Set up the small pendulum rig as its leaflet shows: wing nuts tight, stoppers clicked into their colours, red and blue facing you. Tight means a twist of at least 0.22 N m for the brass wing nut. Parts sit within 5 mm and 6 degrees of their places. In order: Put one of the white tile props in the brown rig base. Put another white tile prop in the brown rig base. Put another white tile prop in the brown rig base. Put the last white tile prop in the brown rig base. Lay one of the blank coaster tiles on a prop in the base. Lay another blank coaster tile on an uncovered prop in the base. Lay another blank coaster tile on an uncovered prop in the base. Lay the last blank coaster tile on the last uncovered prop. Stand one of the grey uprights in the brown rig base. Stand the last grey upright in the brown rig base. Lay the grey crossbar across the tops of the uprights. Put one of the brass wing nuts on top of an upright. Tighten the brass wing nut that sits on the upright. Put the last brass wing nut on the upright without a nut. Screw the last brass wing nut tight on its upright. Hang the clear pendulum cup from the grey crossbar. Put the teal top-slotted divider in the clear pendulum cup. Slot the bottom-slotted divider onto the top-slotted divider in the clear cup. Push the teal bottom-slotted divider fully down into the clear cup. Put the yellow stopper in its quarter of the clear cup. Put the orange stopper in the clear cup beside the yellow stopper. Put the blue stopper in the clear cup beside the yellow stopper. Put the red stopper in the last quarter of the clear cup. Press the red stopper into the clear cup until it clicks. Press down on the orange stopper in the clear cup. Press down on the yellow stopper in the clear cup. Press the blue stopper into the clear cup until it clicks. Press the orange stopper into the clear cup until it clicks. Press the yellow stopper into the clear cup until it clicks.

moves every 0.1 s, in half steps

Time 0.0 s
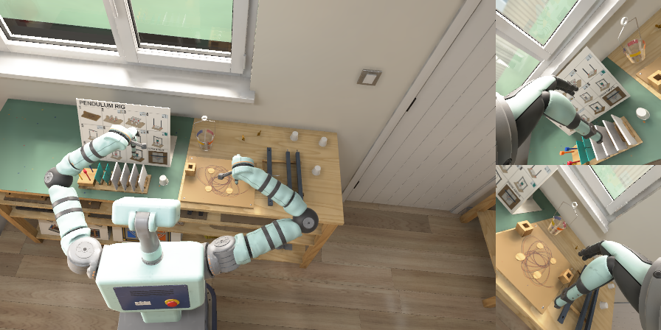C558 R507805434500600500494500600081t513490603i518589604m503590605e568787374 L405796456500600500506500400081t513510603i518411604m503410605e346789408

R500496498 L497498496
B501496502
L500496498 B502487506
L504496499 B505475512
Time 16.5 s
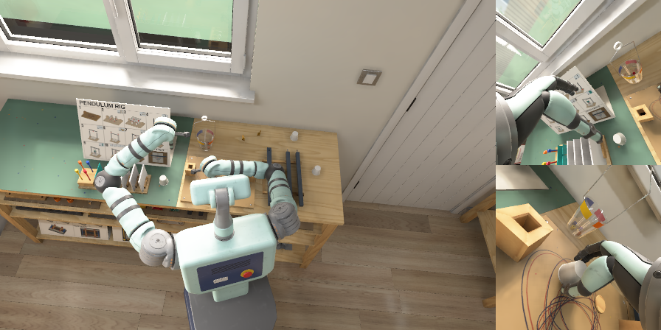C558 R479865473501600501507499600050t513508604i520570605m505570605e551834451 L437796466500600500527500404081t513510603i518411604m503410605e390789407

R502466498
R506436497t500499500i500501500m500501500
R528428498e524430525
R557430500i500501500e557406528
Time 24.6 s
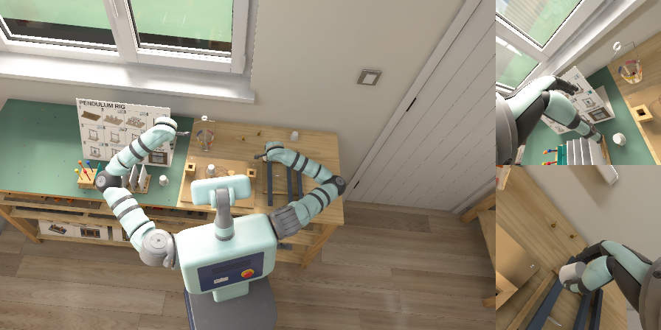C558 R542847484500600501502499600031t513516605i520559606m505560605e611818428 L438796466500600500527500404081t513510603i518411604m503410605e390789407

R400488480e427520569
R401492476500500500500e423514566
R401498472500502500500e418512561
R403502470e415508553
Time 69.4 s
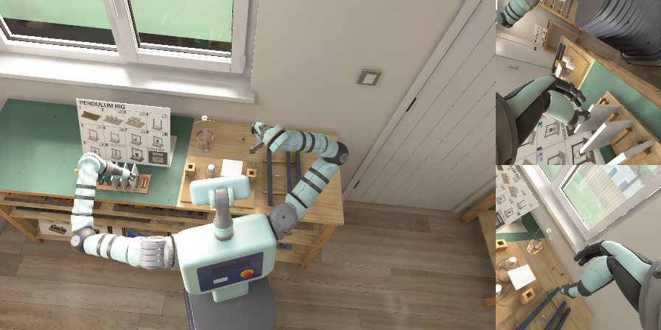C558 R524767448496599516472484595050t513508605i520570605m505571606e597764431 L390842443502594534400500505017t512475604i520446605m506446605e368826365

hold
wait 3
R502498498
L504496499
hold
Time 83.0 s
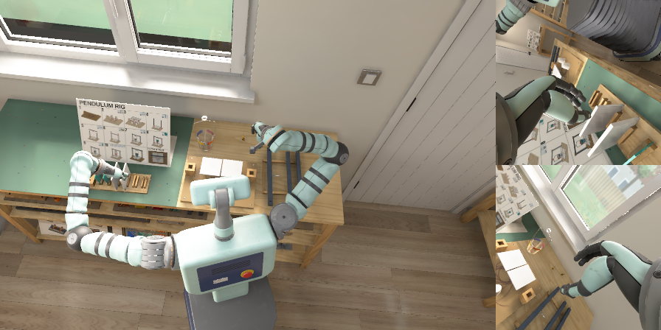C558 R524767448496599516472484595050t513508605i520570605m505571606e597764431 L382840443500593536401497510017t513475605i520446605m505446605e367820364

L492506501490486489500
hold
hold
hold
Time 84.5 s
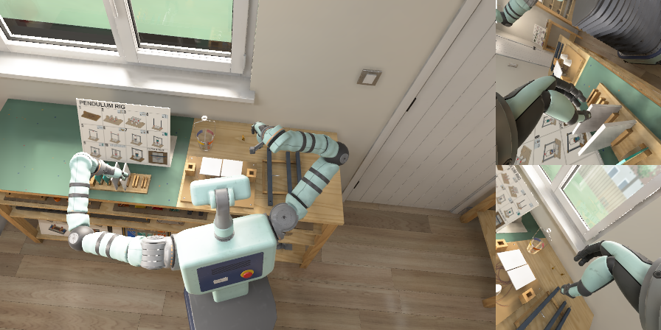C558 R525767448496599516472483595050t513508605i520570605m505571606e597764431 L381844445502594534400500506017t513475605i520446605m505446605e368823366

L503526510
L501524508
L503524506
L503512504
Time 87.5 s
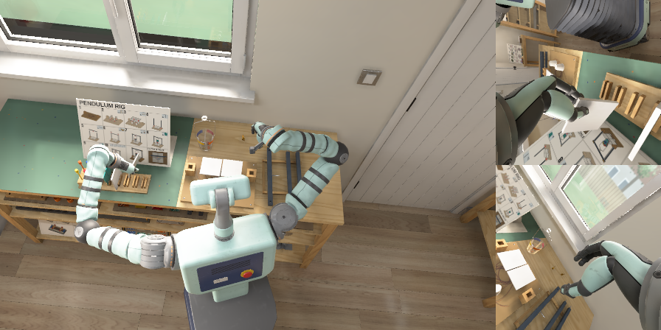C558 R524767448496599516472484595050t513508605i520570605m505571606e597764431 L394838453493584554407475527002t513468604i520454605m506453605e370824373

L575492513521522521500e521526531
L583496512521524519500
L589498511521524519500
L594500508521524519500
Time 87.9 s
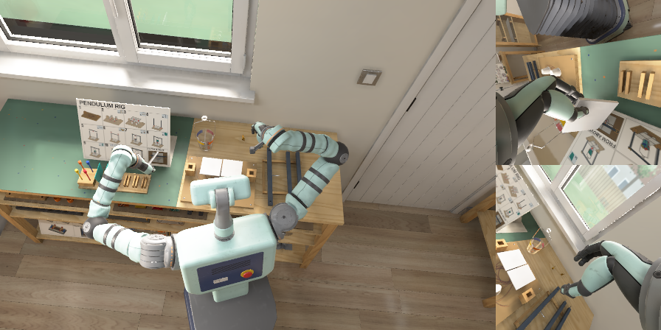C558 R525767448496599516472484595050t513508605i520570605m505571606e597764431 L413838457491573568419455537002t513468604i520454605m506453605e375829379

L598500504521524519500
L601500501521524517500e541528543
L603498501523524517500e547530546
L605498497523524517500e547524546
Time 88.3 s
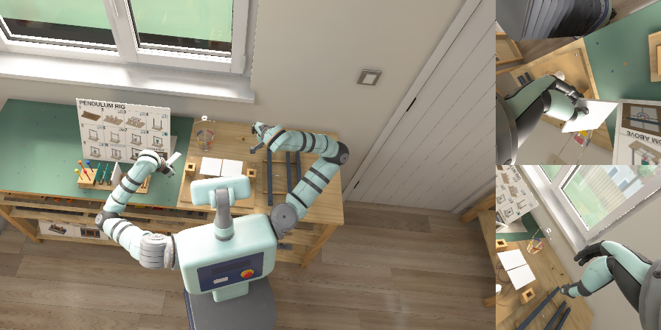C558 R525767448496599516472484595050t513508605i520570605m505571606e597763431 L435838458495559580434438542002t513468604i520454605m506453605e383834388

L606500493523524517500e549520547
L603500489523524517500e551518547
L603498487523524517500e555516544
L601498483523524517500e558516540
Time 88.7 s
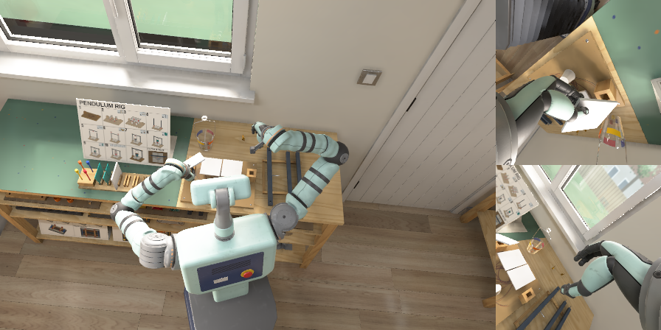C558 R525767448496599516473484595050t513508605i520570605m505571606e597764431 L459838457503545589451423540002t513468604i520454605m506453605e394838399

L596500478525524517500e560516536
L589502475525524517500e557516530
L583502472525524517500e556516526
L574504469523522517500e553518516
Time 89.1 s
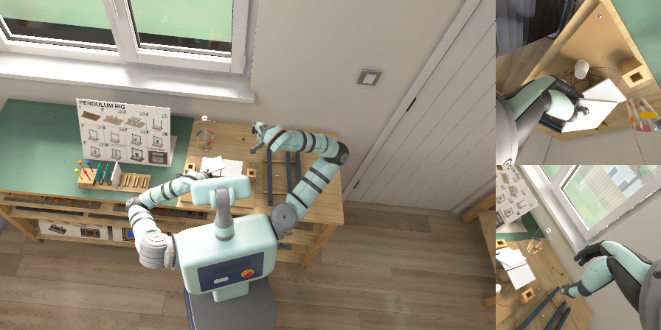C558 R525767448495599516473484595050t513508605i520570605m505571606e597764431 L479839452515529595469410532002t513468604i520454605m506453605e406840407

L568508468525522517500
L558514465525524517500
L547522465525522517500
L533532465525522517500i499505498
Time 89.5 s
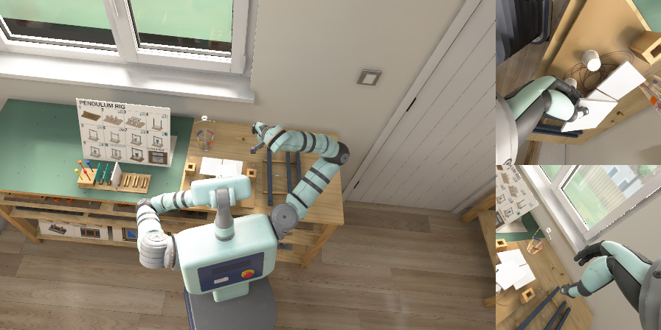C558 R525767448495599516473484595050t513508605i520570605m505571606e597763431 L492843445528513595486403518002t513468604i520454605m506453605e415845407

L521542465527520516500
L507556467527520516500
L496562470524520515500
L493538481515512508500
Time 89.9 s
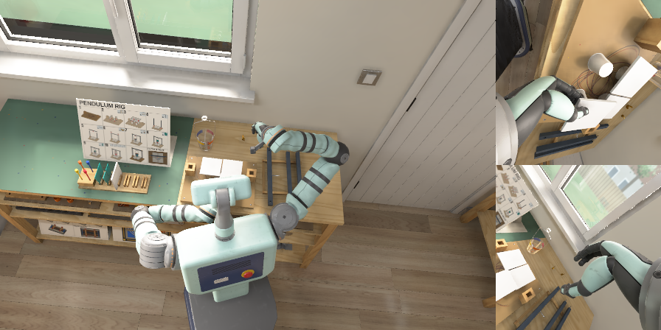C558 R525767448495599516472484595050t513508605i520570605m505571606e597763431 L493854439540500591499400500002t513468604i520454605m506453605e410850401

L497510492505504503500
hold
hold
hold
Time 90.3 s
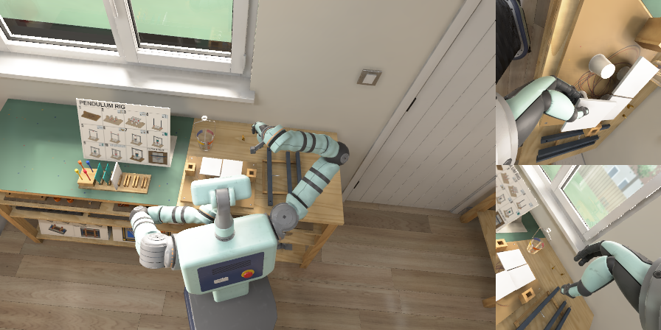C558 R525767448495599516473484595050t513508605i520570605m505571606e597764431 L493855438541500591500400500002t513468604i520454605m506453605e409850400

Li500504499m499506497
hold
hold
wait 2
L497498496
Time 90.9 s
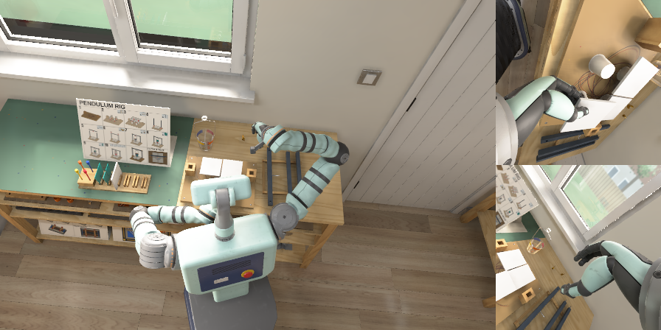C558 R525767448495599516473484595050t513508605i520570605m505571606e597764431 L493855438541500591500400500002t513468604i521454606m505453605e409850400

hold
hold
L498496498
hold
L500498498
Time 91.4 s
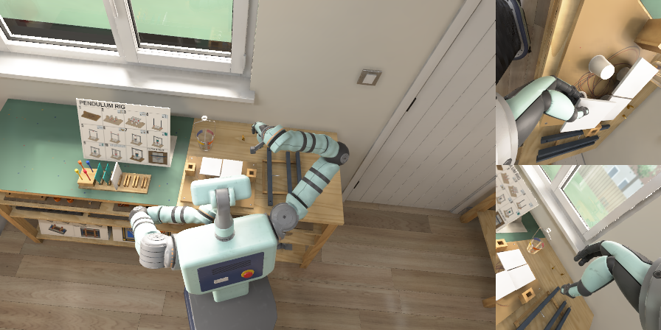C558 R525767448495599516472484595050t513508605i520570605m505571606e597763431 L493855438541500591500400500002t513468604i521454606m505453605e409850400

L502508498499498496500
L504518499499496494500
L502518500
L500514498500500498500
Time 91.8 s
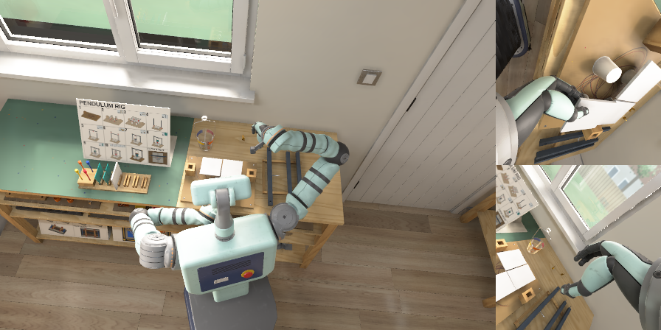C558 R525767448495599516473484595050t513508605i520570605m505571606e597764431 L494859439539499592497400500002t513468604i521454606m505453605e409852399

hold
Lt501493498i499503499m499504498
L500498498498500500500t500498499i500501499m500501499
L500498498496500501500t500501500i500499500m500499500
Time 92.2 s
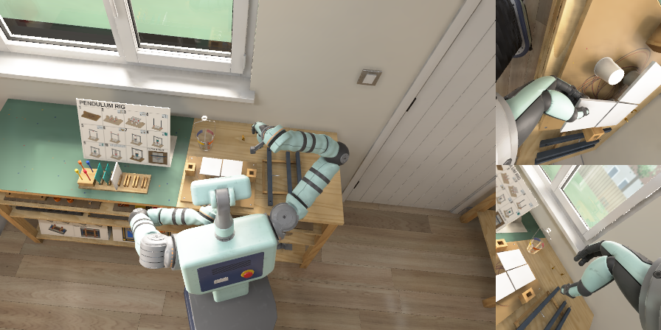C558 R525767448495599516473484595050t513508605i520570605m505571606e597763431 L494860439540500592497400502003t513469604i521454605m505453605e409852398

L500496498496500503500t500501500i500498500m500499500
L500496498496500503500t500501500i500498500m500498500
L498496498496500501500t500502500i500497500m500497500
L498496498496500501500t500505500i500494500m500495500
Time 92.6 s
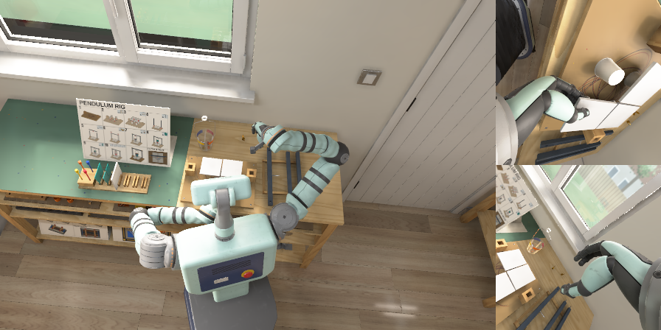C558 R525767448495599516473484595050t513508605i520570605m505571606e597764431 L493860439540504592498400505008t513471604i521451605m505450605e409851399

L500494498494500503500t500504500
L500496498491500505500i499497500
L500496498489500506500
L500494498490500503500t500501500
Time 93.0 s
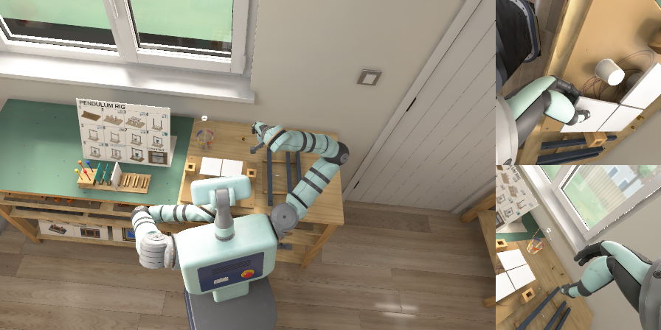C558 R525767448495599516473484595050t513508605i520570605m505571606e597763431 L493860439539512591502401512015t513474604i520446605m505447605e410851401

L500496498494500503500
hold
hold
L491494477
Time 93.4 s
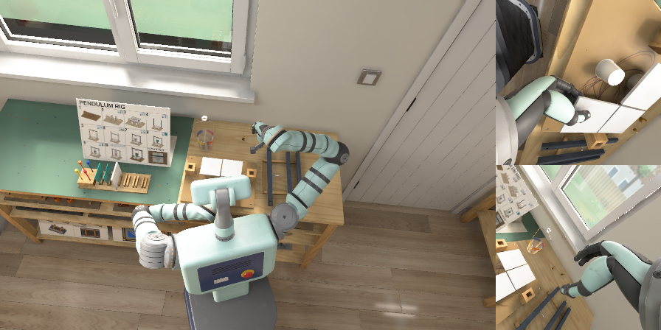C558 R525767448495599516473484595050t513508605i520570605m505571606e597763431 L493860438539513591503401514015t512475604i520446605m505447605e411850401

L479490457498500498500t500501500m500499500e487516478
L467488456493498495500
L463486467487496492500e473518466
L467486483484496488500e522590402
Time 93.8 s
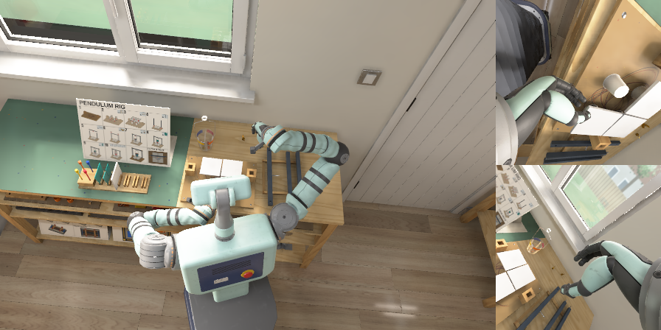C558 R525767448495599516472483595050t513508605i520570605m505571606e597764431 L487857430539518590498402521017t512476604i520446605m505446605e407854395

L467486497484496488500e591640349
L460490502482494490500e652624338
L446492504478490489500e708576358
L430492508474486486500e629524445
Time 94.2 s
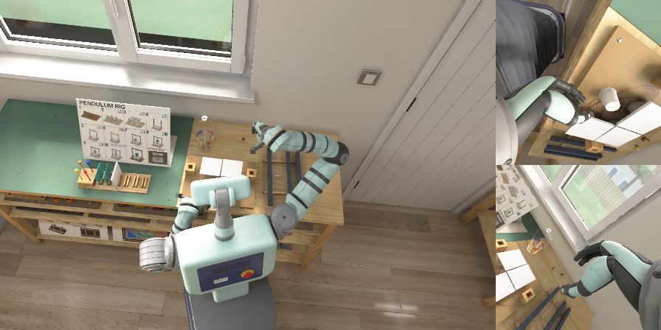C558 R525767448495599516473483595050t513508605i520570605m505571606e597763431 L477856431538530588487408537017t512476604i520446605m505446605e438878364

L420490518471484484500e460486542
L409482527471484484500e344460579
L399480531471482484500e325440564
L397478531471482484500e350432536
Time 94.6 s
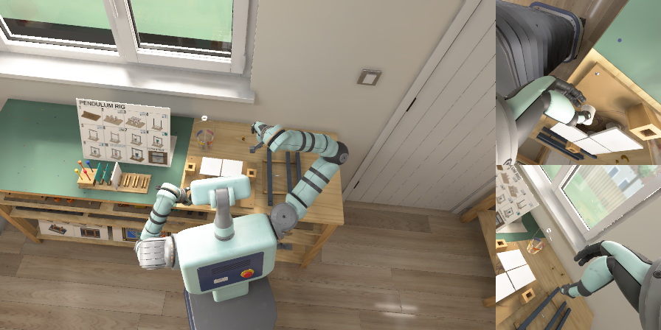C558 R524767448496599516472484595050t513508605i520570605m505571606e597764432 L456854437532544584471420553017t512476604i520446605m505446605e415871374

L401474531475482483500e387438517
L401472531478482485500e422448505
L399474531480482487500e439456501
L399476529482482486500e447458498
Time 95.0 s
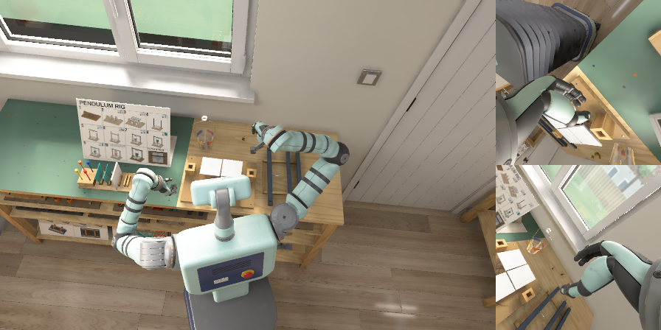C558 R525767448495599516472483595050t513508605i520570605m505571606e597763431 L434849444527555579455435561017t512476604i520446605m505446605e395858376

L399478525484482486500e453460497
L398476523484480488500e457460498
L400476521486480488500
L399476517488480488500
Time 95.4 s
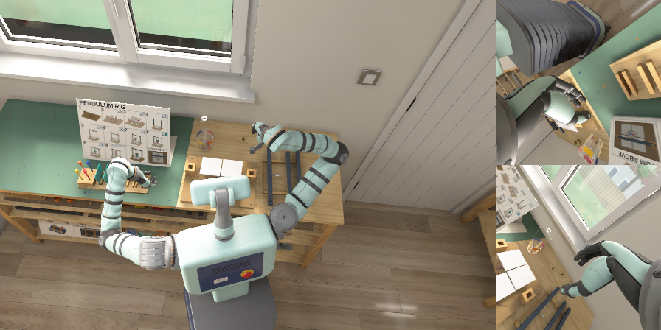C558 R525767448495599516472483595050t513508605i520570605m505571606e597764431 L411845449522562575440448560017t512476604i520446605m505446605e385849375

L398474511490480487500
L398474507490478487500e471462494
L399476503492478487500e477466495
L398476495494476487500e478468489
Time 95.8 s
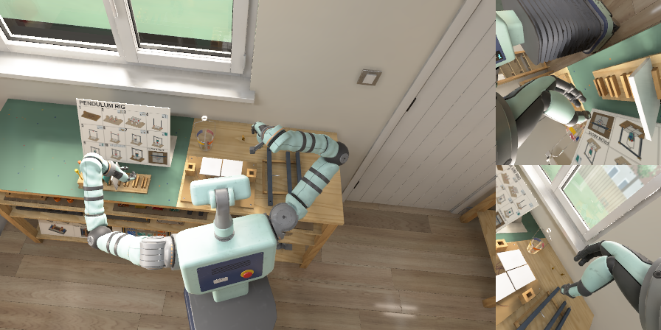C558 R525767448495599516472483595050t513508605i520570605m505571606e597764431 L388840450518565574425460553017t512476604i520446605m505446605e377840373

L399476487498474484500
L402480478501474482500
L412484468503474479500
L428492462507472477500
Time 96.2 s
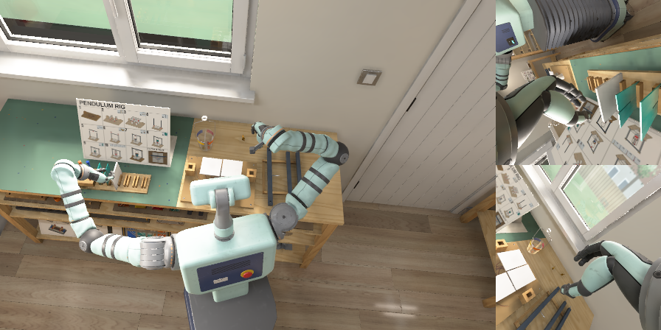C558 R524767448495599516472483595050t513508605i520570605m505571606e597764431 L367836445513561578411473536017t512476604i520446605m505446605e373835367

L448502461511474476500e508532469
L470510462515476478500
L493522467519478477500
L516534473521480477500
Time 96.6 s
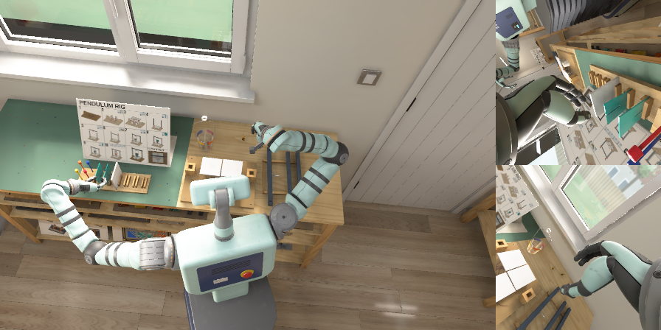C558 R524767448496599516472484595050t513508605i520570605m505571606e597764431 L361839437508549587402487517017t512476604i520446605m505446605e376845359

L536544483523482476500
L551552492525484476500
L546544499520490483500
L524520500509496493500
